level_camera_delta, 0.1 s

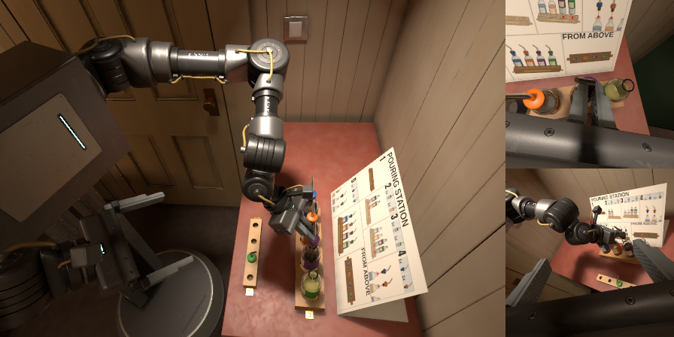R -173 430 230, 73 40 55, 46 31 -83, 110. L 91 710 352, 59 76 -28, -43 0 -90, 7. Base. Camera 944, -6 77 63, 100 8 0

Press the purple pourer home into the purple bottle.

R500500501 L498504498500500500493 B500500500
